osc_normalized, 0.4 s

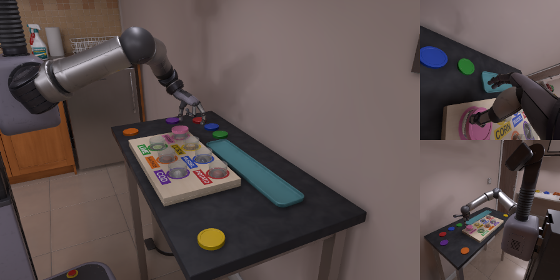R 535 -135 942, -1 0 -100, 58 -82 0, 71, tips 13 -3 104, 20 80 105, 5 81 105, -8 34 56. Base. Camera -11 -1090 1336, 50 77 -40, 83 -55 -2

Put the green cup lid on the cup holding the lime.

[0.479, -0.080, -0.168, 0.004, -0.006, 0.009, -0.61, -0.001, 0.006, 0.005, 0.000, -0.008, 0.006, 0.000, 0.000, 0.000, 0.000, 0.000, 0.000, 0.000, 0.000, 0.000]
